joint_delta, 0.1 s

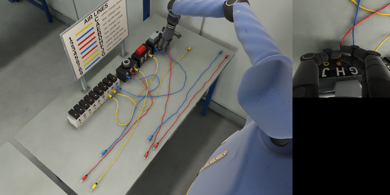R joints 84 49 -121 50 -51 29 3, 876 -669 888, 8 20 -98, -15 97 18, 0, tips 0 -11 158, 15 7 159, -15 11 161. Torso joints 897. Base. Camera 125 410 2230, 36 -42 -83, -76 -65 0

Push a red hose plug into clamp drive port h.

R498487498479497511496500t500508496i500495497m500491495 B500500500
